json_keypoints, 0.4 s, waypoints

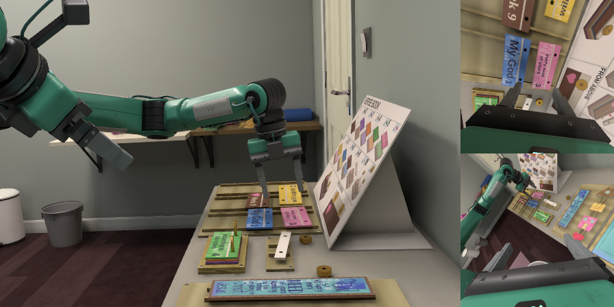R 557 -89 282, 14 78 -60, 78 -47 -42, 110. L 717 373 86, 14 2 -99, 96 22 14, 67. Camera 870 -589 354, -26 95 -18, 96 26 -6
{"right": {"points": [539.8, -182.9, 354.9, 506.4, -58.5, 309.7, 607.7, -119.1, 255.2]}, "left": {"points": [699.8, 370.5, 204.3, 758.5, 382.9, 91.7, 674.9, 363.7, 79.4]}}

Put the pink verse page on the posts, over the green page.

{"right": {"points": [540.1, -183.0, 354.6, 506.7, -58.6, 309.5, 607.9, -119.1, 254.9]}, "left": {"points": [737.6, 408.4, 185.2, 780.2, 418.7, 65.4, 695.9, 398.9, 65.0]}}
